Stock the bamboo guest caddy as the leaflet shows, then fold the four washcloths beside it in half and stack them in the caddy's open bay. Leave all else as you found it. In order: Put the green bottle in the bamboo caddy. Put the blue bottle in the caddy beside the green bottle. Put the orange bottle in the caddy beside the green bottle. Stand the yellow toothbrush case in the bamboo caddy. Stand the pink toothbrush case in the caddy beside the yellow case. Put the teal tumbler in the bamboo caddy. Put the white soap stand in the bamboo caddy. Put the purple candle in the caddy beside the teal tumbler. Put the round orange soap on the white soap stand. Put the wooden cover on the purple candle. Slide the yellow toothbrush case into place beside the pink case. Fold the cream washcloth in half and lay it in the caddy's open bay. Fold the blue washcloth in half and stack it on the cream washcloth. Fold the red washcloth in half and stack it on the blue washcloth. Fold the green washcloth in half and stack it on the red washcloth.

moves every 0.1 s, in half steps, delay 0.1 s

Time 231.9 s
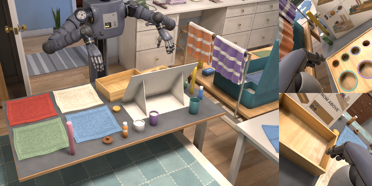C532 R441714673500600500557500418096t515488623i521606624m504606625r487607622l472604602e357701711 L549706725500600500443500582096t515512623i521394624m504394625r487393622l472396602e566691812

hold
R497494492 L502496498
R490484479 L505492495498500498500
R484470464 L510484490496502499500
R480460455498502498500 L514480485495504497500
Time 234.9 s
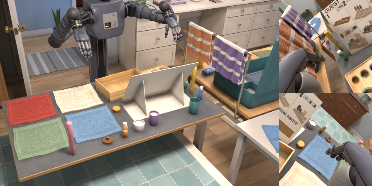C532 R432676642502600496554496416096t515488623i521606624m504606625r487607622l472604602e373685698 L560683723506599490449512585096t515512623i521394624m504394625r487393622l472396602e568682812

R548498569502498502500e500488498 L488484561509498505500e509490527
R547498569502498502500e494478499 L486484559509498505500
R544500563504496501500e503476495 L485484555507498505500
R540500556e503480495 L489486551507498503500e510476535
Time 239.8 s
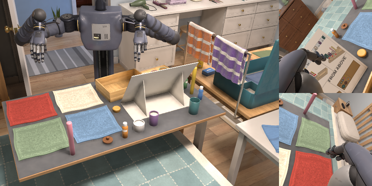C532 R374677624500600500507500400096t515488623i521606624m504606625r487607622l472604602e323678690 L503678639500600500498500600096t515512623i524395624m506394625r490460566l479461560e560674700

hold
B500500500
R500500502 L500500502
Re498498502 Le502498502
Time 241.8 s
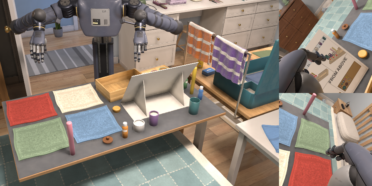C532 R374676624500600500507500400096t515488623i521606624m504606625r487607622l472604602e317662697 L503678638500600500498500600096t515512623i524395624m506394625r490460566l479461560e565659706

hold
hold
hold
hold
hold
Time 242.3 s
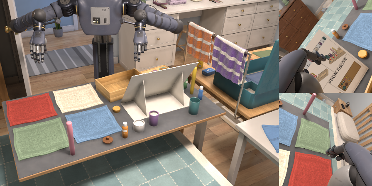C532 R374676624500600500507500400096t515488623i521606624m504606625r487607622l472604602e317661698 L503678638500600500498500600096t515512623i524395624m506394625r490460566l479461560e565658707

R500498500 Le493516497
Le482540491
Le471558487
Le465564486
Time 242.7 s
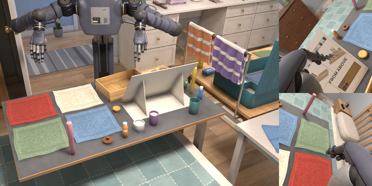C532 R374676624500600500507500400096t515488623i521606624m504606625r487607622l472604602e317661698 L503677638500600500498500600096t515512623i524395624m506394625r490460566l479461560e563662706

Le459564485
Le455564484
Le448562483
Le442560484
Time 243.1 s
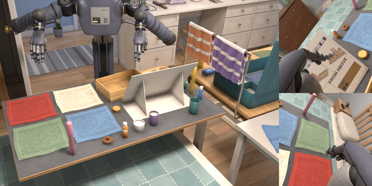C532 R374676624500600500507500400096t515488623i521606624m504606625r487607622l472604602e317661698 L503678638500600500498500600096t515512623i524395624m506394625r490460566l479461560e554676703

Le438556484
Le434550483
Le451534488
hold
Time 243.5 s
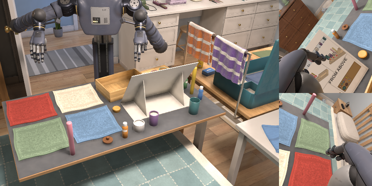C532 R374676624500600500507500400096t515488623i521606624m504606625r487607622l472604602e317661698 L503678638499600500498500600096t515512623i524395624m506394625r490460566l479461560e541689700

hold
hold
hold
hold
hold
